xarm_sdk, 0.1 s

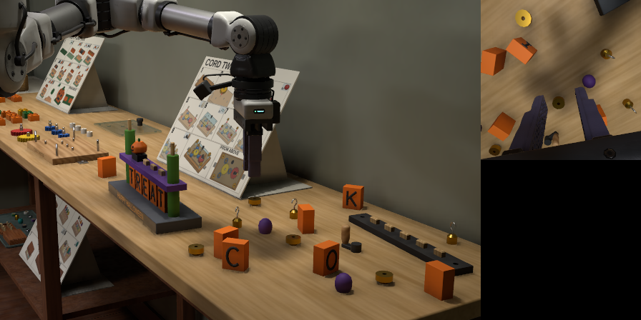R 652 -94 139, 0 1 -100, 36 93 1, 34. Base. Camera 16 -1101 434, 51 83 -23, 86 -52 0
arm.set_servo_cartesian([651.7, -94.1, 138.7, 179.6, -0.1, 158.9])
arm.set_gripper_position(261)
base.move(0.0, 0.0, 0.0)

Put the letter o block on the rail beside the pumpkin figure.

arm.set_servo_cartesian([661.0, -150.0, 132.7, 180.2, 0.2, 171.4])
base.move(0.1, 0.2, 0.0)
